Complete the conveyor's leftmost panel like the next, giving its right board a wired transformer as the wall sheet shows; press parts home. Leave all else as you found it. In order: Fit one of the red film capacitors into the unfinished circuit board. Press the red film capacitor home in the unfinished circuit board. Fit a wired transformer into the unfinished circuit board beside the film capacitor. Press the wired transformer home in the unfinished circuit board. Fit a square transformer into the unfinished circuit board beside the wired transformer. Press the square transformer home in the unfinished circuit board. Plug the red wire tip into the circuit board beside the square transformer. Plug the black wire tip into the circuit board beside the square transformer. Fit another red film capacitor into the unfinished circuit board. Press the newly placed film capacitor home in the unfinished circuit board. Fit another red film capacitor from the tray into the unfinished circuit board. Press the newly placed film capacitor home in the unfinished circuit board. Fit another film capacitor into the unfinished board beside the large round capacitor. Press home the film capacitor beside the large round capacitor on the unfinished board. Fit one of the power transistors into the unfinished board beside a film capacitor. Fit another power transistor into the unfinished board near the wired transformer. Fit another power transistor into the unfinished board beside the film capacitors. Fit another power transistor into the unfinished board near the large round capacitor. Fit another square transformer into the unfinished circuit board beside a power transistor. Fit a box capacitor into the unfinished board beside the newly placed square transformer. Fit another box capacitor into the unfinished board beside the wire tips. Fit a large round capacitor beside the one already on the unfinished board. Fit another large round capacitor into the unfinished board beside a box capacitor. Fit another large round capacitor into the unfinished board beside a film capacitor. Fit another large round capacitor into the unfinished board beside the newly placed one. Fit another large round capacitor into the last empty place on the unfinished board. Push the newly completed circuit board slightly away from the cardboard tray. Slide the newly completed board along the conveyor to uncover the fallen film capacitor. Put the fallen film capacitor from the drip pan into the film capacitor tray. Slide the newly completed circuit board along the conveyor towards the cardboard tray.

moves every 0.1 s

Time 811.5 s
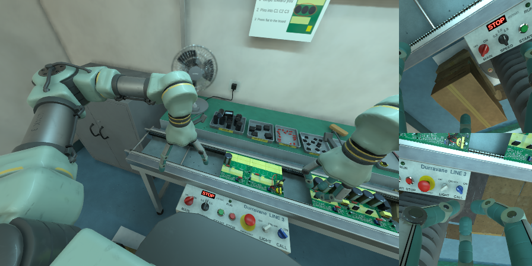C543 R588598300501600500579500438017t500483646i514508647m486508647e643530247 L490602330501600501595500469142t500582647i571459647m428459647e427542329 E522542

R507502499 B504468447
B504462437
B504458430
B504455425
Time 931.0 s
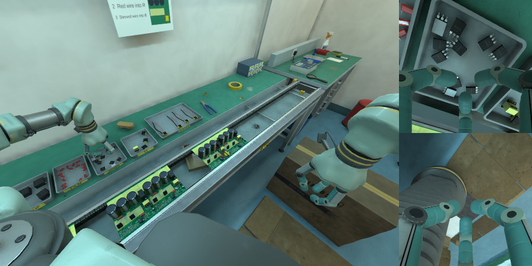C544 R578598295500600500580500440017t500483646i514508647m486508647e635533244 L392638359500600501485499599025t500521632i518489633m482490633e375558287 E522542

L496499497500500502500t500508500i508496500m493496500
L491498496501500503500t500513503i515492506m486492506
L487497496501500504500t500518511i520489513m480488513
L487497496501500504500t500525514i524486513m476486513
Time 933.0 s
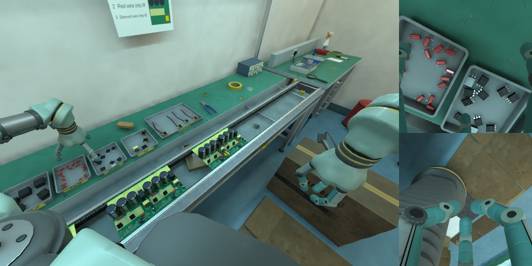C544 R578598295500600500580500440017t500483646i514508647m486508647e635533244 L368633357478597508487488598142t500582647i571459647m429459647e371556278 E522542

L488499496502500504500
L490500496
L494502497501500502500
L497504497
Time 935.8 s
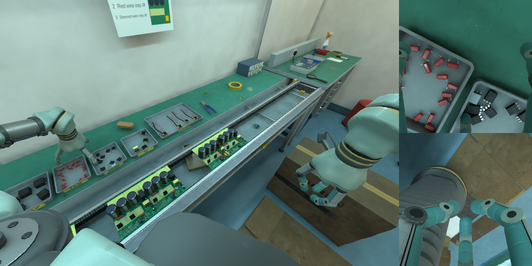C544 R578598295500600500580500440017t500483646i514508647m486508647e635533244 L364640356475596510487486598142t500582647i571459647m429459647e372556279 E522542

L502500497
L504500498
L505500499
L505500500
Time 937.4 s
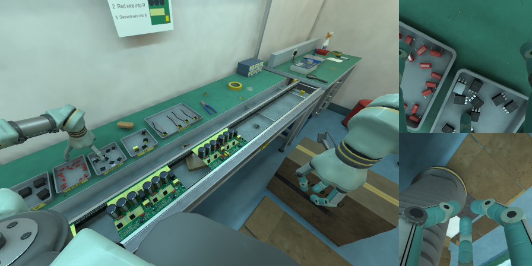C544 R578598295500600500580500440017t500483646i514508647m486508647e635533244 L371640361474596510487486598142t500582647i571459647m429459647e374558283 E522542

hold
L504500499
L507500501
L509499502
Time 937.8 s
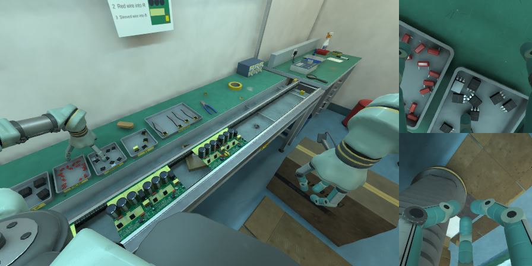C543 R578598295500600500580500440017t500483646i514508647m486508647e635533244 L372640362474596510487486598142t500582647i571459647m429459647e374558284 E522542

L508499502
L506500500
hold
hold
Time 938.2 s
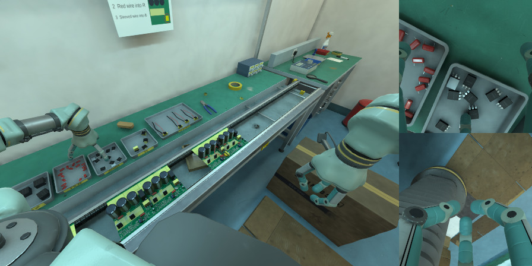C544 R578598295500600500580500440017t500483646i514508647m486508647e635533244 L373640362474596510487486598142t500582647i571459647m429459647e375558285 E522542

hold
L501499497
L501497497
L501496498
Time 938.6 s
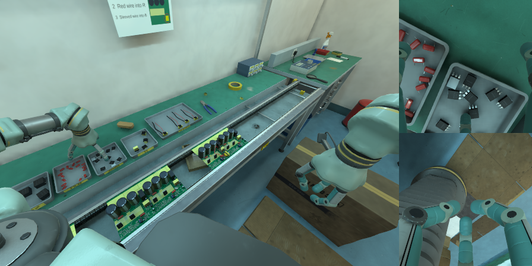C544 R578598295500600500580500440017t500483646i514508647m486508647e635533244 L374640362474596510487486598142t500582647i571459647m429459647e375558285 E522542

L501496498
L501497497
L501497497
L500497497
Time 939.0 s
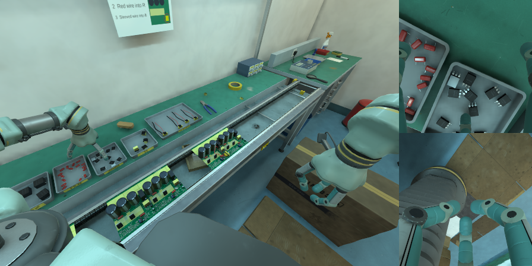C544 R578598295500600500580500440017t500483646i514508647m486508647e635533244 L374639362474596510487486598142t500582647i571459647m429459647e374558285 E522542

L500496498t500496500i496502500m504502500
L501496498t500488500i489506500m511506500
L501495497
L501493497t500490499i491505499m510505499
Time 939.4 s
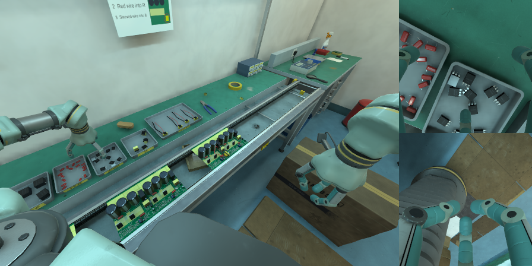C544 R578598295500600500580500440017t500483646i514508647m486508647e635533244 L373637362474596510487486598125t500571647i561465647m440465647e374558285 E522542

L501490497t500493499i491505499m509505499
L504489497t500494500i491505500m510506500
L506490497499501499500t500494500i490506500m511507500
L509494496498501497500t500494500i490506500m511507500
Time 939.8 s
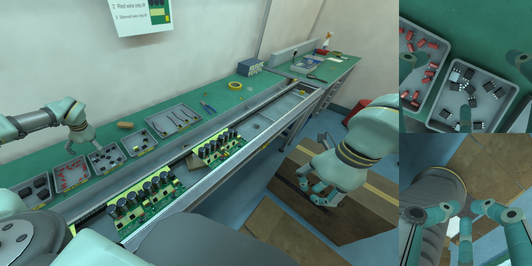C544 R578598295500600500580500440017t500483646i514508647m486508647e635533244 L375633362475596510488487598103t500563647i551471647m451472646e374557284 E522542

L511498496498501496500t500493500i490506500m511506500
L513501496498501495500t500492500i490506500m511506498
L513503496498501495500t500491500i490506497m511506494
L513503495498501496500t500491500i490506493m510506491
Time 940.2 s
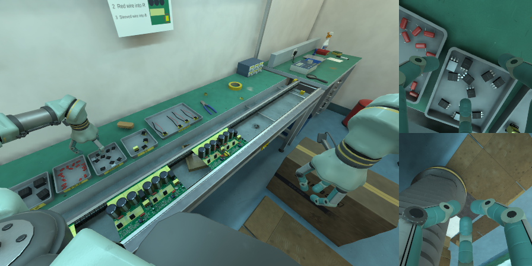C544 R578598295500600500580500440017t500483646i514508647m486508647e635533244 L379634362481598507488490599077t500554647i539478645m465480643e374557284 E522542

L513503495498501496500t500491500i489506489m511507488
L513503495498501496500t500490498i489506488m510506491
L513504496498500495500t500488493i490505492m509505495
L512504496498500496500t500488490i491505496m509505498
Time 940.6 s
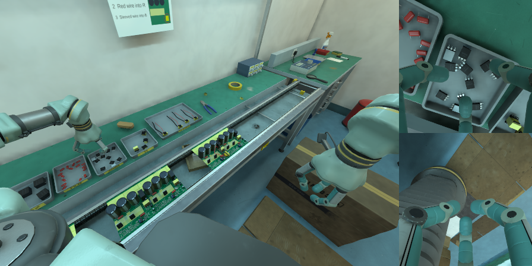C544 R578598295500600500580500440017t500483646i514508647m486508647e635533244 L384635361487599505489493599049t500540643i526485633m476486633e374558285 E522542

L513504496498501496500t500488488i491505499m505503500
L513504495498501496500t500489492i495503500m504502500
L513504495498501495500t500491496i496502500m502501500
L512503495498501495500t500493499
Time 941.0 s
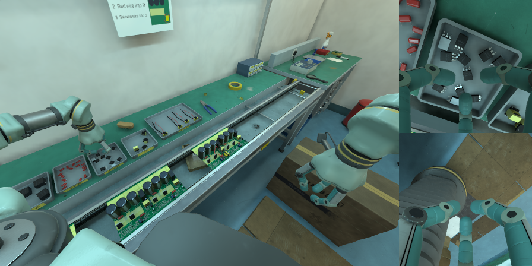C544 R578598295500600500580500440017t500483646i514508647m486508647e635533244 L388636360492600503489497599032t500527633i519489633m481489633e375558286 E522542

L512503495498501496500t500495500
L513503495498501496500t500495500
L513504495498501496500t500496499i499501499m501501499
L510503496499501496500t500495497i495503497m505503497
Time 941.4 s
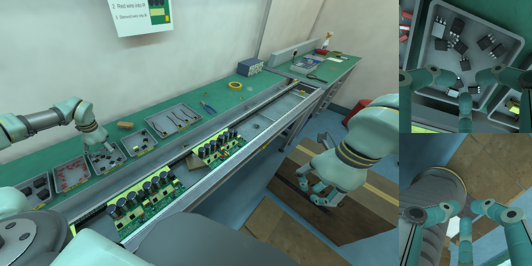C544 R578598295500600500580500440017t500483646i514508647m486508647e635533244 L392637359497600501491499600027t500522633i518489633m481489633e376558287 E522542

L507503496499500497500t500499500i500501500m501500500
L504501497i501500501m499499501
hold
hold
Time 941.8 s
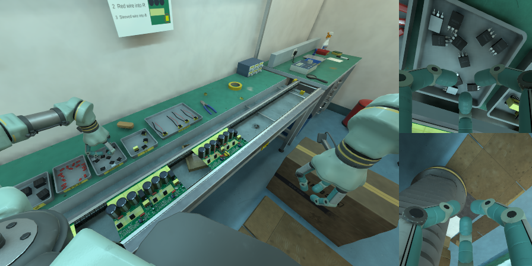C544 R578598295500600500580500440017t500483646i514508647m486508647e635533244 L394638359500600500491500600025t500521633i518490633m482489633e376559287 E522542

hold
hold
L500499498501502502500t500508500i507495500m493496500
L498498499502503503500t500513503i514491506m486492506
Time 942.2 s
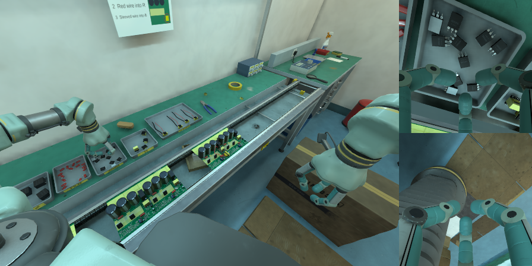C544 R578598295500600500580500440017t500483646i514508647m486508647e635533244 L394638359499600500492500600032t500525633i521488633m479488633e376559287 E522542

L497497499503504504500t500518510i520488513m481489513
L496496499503504504500t500525513i522487512m476487513
L497496498503504505500t500528510i525486508m475486508
L497497499503504505500t500530505i525486503m475486503
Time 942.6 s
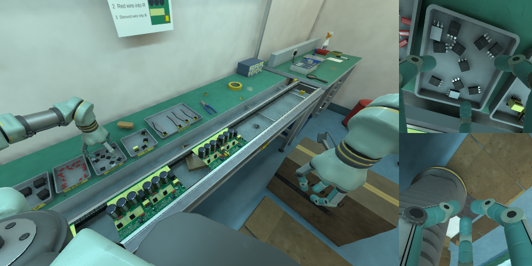C544 R578598295500600500580500440017t500483646i514508647m486508647e635533244 L392636359493600504497496600093t500554646i547473647m452472647e375558286 E522542

L497497499503504505500t500530501i526485501m476486500
L496497499503504504500t500523500i520489500m481489500
L496497499503504504500t500514499
L497497499503504505500
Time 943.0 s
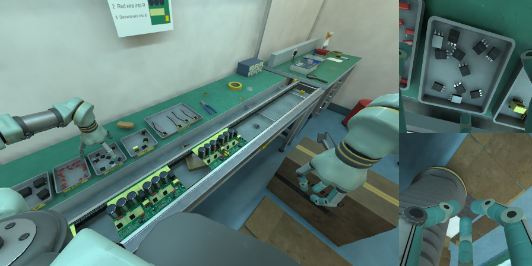C544 R578598295500600500580500440017t500483646i514508647m486508647e635533244 L390635360488599509503492600142t500581647i571459647m429459647e374558285 E522542

L497497499503504505500m499499500
L497496498503503505500
L496496498502503505500
L496497499502504505500
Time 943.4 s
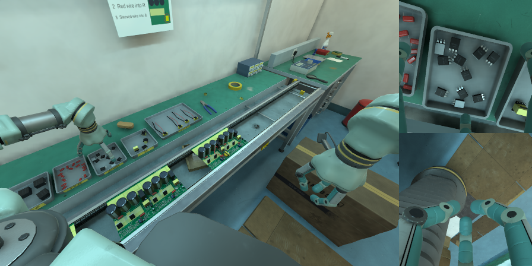C543 R578598295500600500580500440017t500483646i514508647m486508647e635533244 L388634361482598512508489599142t500582646i571459647m429459647e374557284 E522542

L497498499502504505500
L498499499503504504500
L498500498502503503500
L499502498
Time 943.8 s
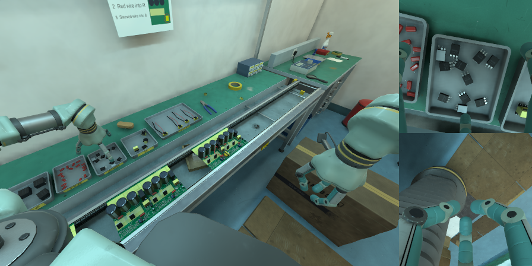C544 R578598295500600500580500440017t500483646i514508647m486508647e635533244 L387633361479596516513486598142t500582646i571459647m429459647e373557283 E522542

L500504498500500501500
L501504498500500501500
L501504498
L501504498
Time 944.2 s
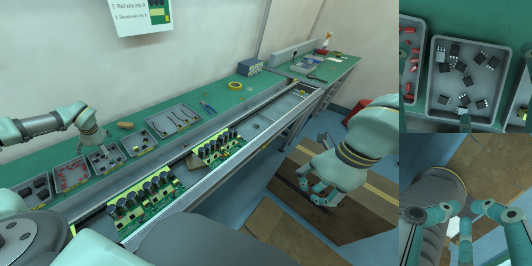C544 R578598295500600500580500440017t500483646i514508647m486508647e635533244 L387635361478596516514487598142t500582646i571459647m429459647e374557283 E522542

L501504498
L501504497
L501503497
L500503497
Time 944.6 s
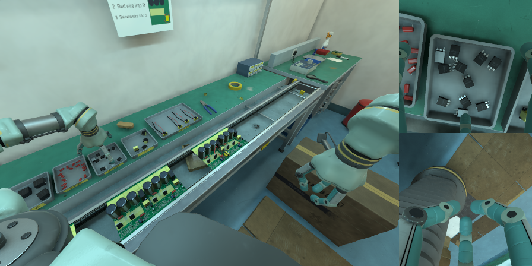C544 R578598295500600500580500440017t500483646i514508647m486508647e635533244 L387636361478596516514487598142t500582646i571459647m429459647e374557284 E522542

L501503498
L501504498
L501504498
L500504497
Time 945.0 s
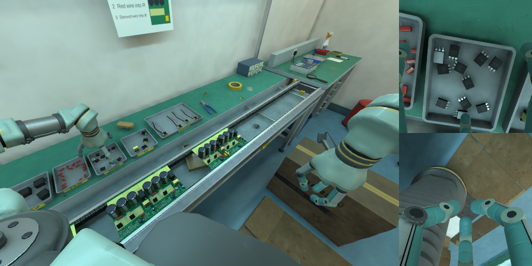C544 R578598295500600500580500440017t500483646i514508647m486508647e635533244 L387637361478596516514487598142t500582646i571459647m429459647e374558284 E522542

L500504497
hold
L501502498
hold
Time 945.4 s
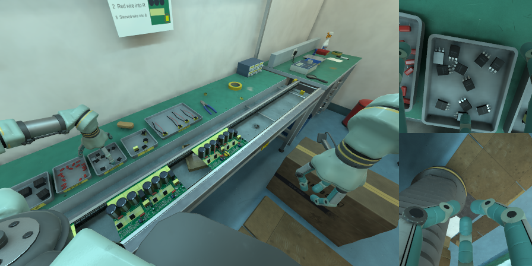C544 R578598295500600500580500440017t500483646i514508647m486508647e635533244 L387639361478596516513487598142t500582646i571459647m429459647e374558284 E522542

L501502498
hold
hold
L501501497
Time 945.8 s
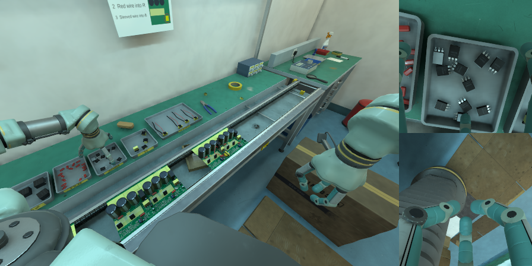C544 R578598295500600500580500440017t500483646i514508647m486508647e635533244 L387639361478596516513487598142t500582646i571459647m429459647e374558284 E522542

hold
L501502497
hold
L501503498
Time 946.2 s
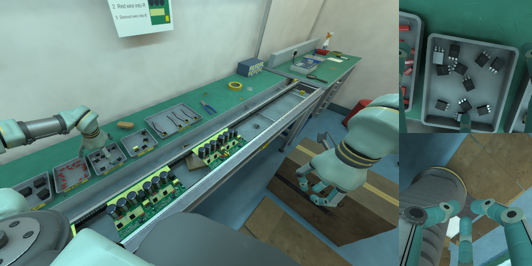C543 R578598295500600500580500440017t500483646i514508647m486508647e635533244 L387639361478596516513487598142t500582646i571459647m429459647e374558284 E522542

hold
L501503498
hold
L501504497
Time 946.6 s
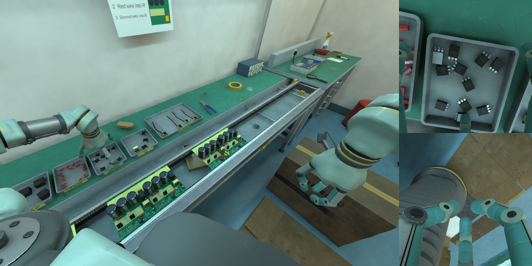C543 R578598295500600500580500440017t500483646i514508647m486508647e635533244 L387639361479596516513487598142t500582646i571459647m429459647e374558285 E522542

hold
Lm501501500
L499503499
L498503500m501501500
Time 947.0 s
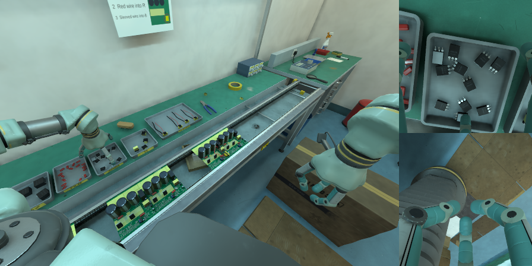C543 R578598295500600500580500440017t500483646i514508647m486508647e635533244 L387640361479597515513487598142t500582646i571459647m428458646e374558285 E522542

L498503500
L497503500m503502501
L496502501
L494502502m505503502
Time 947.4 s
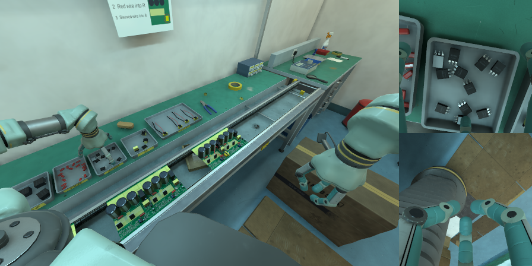C543 R578598295500600500580500440017t500483646i514508647m486508647e635533244 L385640362479597515513487598142t500582646i571459647m426457644e374558285 E522542

L494502502m506503503
L494502502m507504503
Lm507504504
L499501499
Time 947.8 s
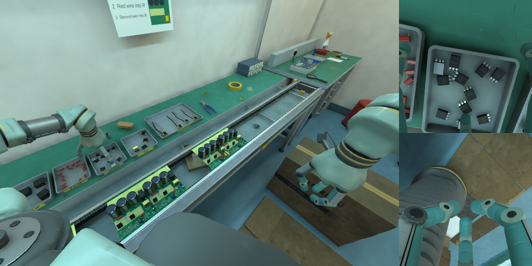C544 R578598295500600500580500440017t500483646i514508647m486508647e635533244 L383640363478596515513487598142t500582646i571459647m430460647e374559285 E522542

hold
hold
Lm502501501
hold
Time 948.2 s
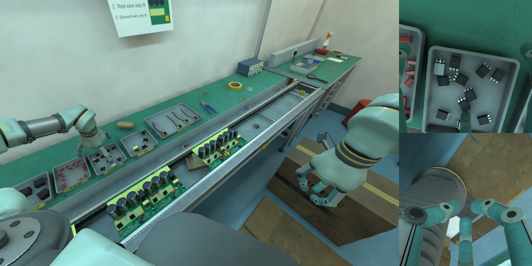C544 R578598295500600500580500440017t500483646i514508647m486508647e635533244 L383640363478596516513487598142t500582647i571459647m432461648e374558285 E522542

Lm499499500
Lm497498499
Lm497498498
L501499498
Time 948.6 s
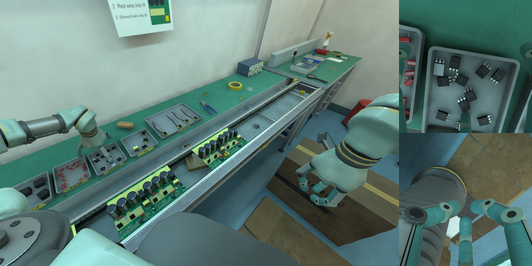C544 R578598295500600500580500440017t500483646i514508647m486508647e635533244 L383640363478596516513487598142t500582647i571459647m430460647e375558285 E522542

L501497498
L501496498
L501495497
L501495497
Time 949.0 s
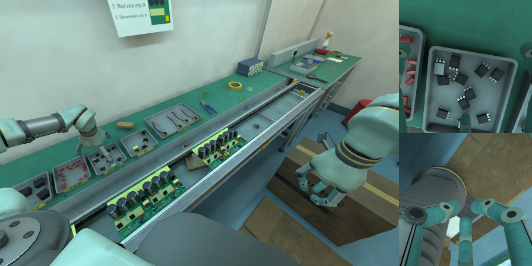C544 R578598295500600500580500440017t500483646i514508647m486508647e635533244 L383639363478596516514487598142t500582647i571459647m429459646e374558285 E522542

L501495498t500499500i499500500m501501500
L501495498t500490500i492504500m509505500
L501493498t500488500i489506500m511506500
L501489497t500489500m510506500
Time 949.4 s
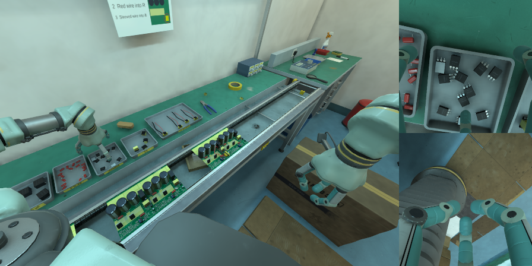C544 R578598295500600500580500440017t500483646i514508647m486508647e635533244 L383637364478596516514487598127t500572647i562464647m438464647e374558284 E522542

L501486497t500492500i492505499m510506500
L502487496499502500500t500494500i491505499m510506500
L503491495497505499500t500495500i491505500m510506500
L505497494496507498500t500495500i490506500m510506500
